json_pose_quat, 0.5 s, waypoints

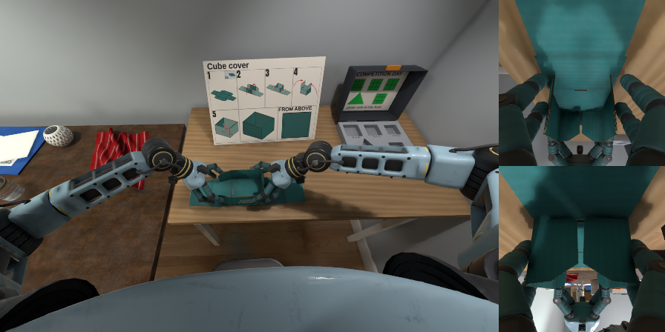R 384 -53 49, 3 67 -74, -100 4 0, 98, tips 19 -58 132, 19 57 133, -19 56 133, -19 -58 132. L 391 87 43, -2 -50 -86, 100 -3 0, 78, tips 19 49 133, 19 -45 133, -19 -48 133, -19 48 133. Base. Head -4 58. Camera 122 -5 597, 53 -4 -85, -7 -100 0
{"right": {"position": [0.384, -0.053, 0.049], "rotation": [0.260, -0.646, 0.673, 0.249], "gripper": 0.098, "thumb": [0.019, -0.058, 0.132], "index": [0.019, 0.057, 0.133], "middle": [-0.019, 0.056, 0.133], "ring": [-0.019, -0.058, 0.132]}, "left": {"position": [0.391, 0.087, 0.043], "rotation": [0.179, 0.694, 0.671, -0.188], "gripper": 0.078, "thumb": [0.019, 0.049, 0.133], "index": [0.019, -0.045, 0.133], "middle": [-0.019, -0.048, 0.133], "ring": [-0.019, 0.048, 0.133]}, "base": [0.000, 0.000, 0.000], "head": [-0.069, 1.012]}

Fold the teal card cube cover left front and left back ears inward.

{"right": {"position": [0.384, -0.052, 0.048], "rotation": [0.259, -0.645, 0.674, 0.250], "gripper": 0.083, "thumb": [0.019, -0.048, 0.134], "index": [0.019, 0.040, 0.135], "middle": [-0.019, 0.040, 0.135], "ring": [-0.019, -0.041, 0.135]}, "left": {"position": [0.390, 0.082, 0.039], "rotation": [0.219, 0.682, 0.659, -0.229], "gripper": 0.071, "thumb": [0.019, 0.047, 0.133], "index": [0.019, -0.041, 0.133], "middle": [-0.019, -0.040, 0.133], "ring": [-0.019, 0.041, 0.133]}, "head": [-0.064, 0.999]}
